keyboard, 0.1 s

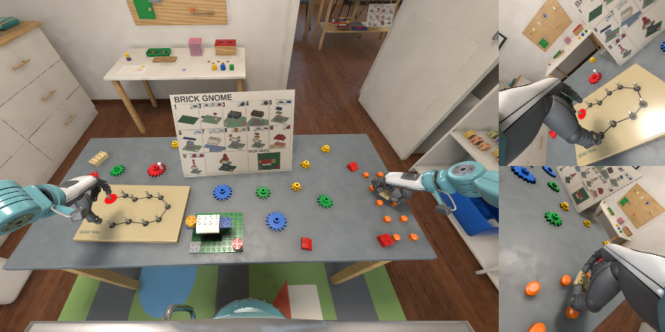R 463 598 343, 1 100 0, -68 1 73, 15, tips 17 25 107, 18 67 108, 6 44 64. L -398 486 251, -1 100 0, 15 0 -99, 49, tips 15 -3 124, 16 -90 125, 6 -43 74. Base. Head 0 52. Camera 630, 0 78 62, 100 0 0

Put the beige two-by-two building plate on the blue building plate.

R> a18 r11 s4 e1 x2
